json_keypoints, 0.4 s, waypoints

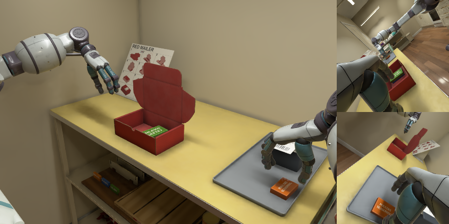R 832 -294 925, 7 0 -100, 6 100 0, 74, tips 21 11 153, 30 105 155, 6 105 154. L 750 436 1007, 13 -27 -95, 5 96 -27, 77, tips 22 -9 153, 30 -106 155, 6 -107 154. Base. Camera 141 -510 1377, 66 64 -40, 70 -72 0
{"right": {"points": [823.9, -294.2, 1044.4, 829.4, -341.2, 924.6, 834.8, -247.5, 924.9], "thumb": [21.1, 10.7, 153.1], "index": [29.7, 104.9, 154.7], "middle": [5.5, 105.1, 154.5]}, "left": {"points": [734.5, 468.8, 1121.9, 752.8, 483.0, 994.6, 747.5, 389.7, 1020.3], "thumb": [21.7, -9.2, 153.1], "index": [29.6, -106.2, 154.6], "middle": [6.0, -107.0, 154.4]}, "base": [0.0, 0.0, 0.000]}

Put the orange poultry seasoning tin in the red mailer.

{"right": {"points": [826.8, -288.8, 1003.2, 832.9, -333.3, 883.3, 836.6, -244.4, 883.6], "thumb": [21.3, 12.8, 153.1], "index": [29.7, 103.2, 154.7], "middle": [5.6, 102.9, 154.5]}, "left": {"points": [734.8, 468.7, 1121.7, 753.1, 482.9, 994.3, 747.8, 389.6, 1020.1], "thumb": [21.8, -9.0, 153.1], "index": [29.5, -106.0, 154.6]}, "base": [-0.1, 0.0, 0.000]}
